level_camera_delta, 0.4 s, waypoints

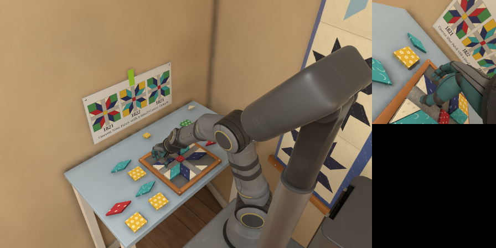R -93 823 780, 1 100 0, -69 0 72, 51, tips 13 7 104, 18 70 105, 3 70 106. Base. Camera 1691, 1 63 78, 100 -1 0

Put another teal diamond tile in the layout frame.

R459506395500536500500t500501500i500500500m500500500 B500500500
